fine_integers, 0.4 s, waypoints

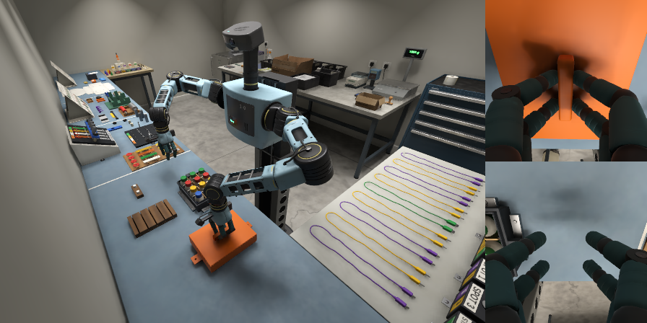R 386 -266 148, 0 0 -100, 1 -100 0, 41, tips 19 -29 131, 19 29 131, -19 28 131, -19 -28 131. L 415 261 76, 0 0 -100, 0 -100 0, 10, tips 19 12 130, 19 -14 131, -19 -14 131, -19 12 131. Base. Camera 667 739 768, -49 -65 -57, -79 62 -3
38611,-26579,14803,31401,105,-35,4089,1874,-2857,13085,1857,2852,13104,-1857,2777,13085,-1857,-2808,13066,41456,26095,7567,-31380,-52,25,999,1857,1246,13043,1857,-1373,13094,-1857,-1378,13119,-1857,1238,13140,0,0,0

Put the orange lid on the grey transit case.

38583,-26698,14789,31454,106,-27,4073,1874,-2912,13079,1857,2840,13101,-1857,2776,13063,-1857,-2817,13060,40776,23624,15576,-31355,-1457,3,0,1857,-220,12320,1857,1110,11835,-1857,1230,11733,-1857,-1443,11666,-65,-39,-6
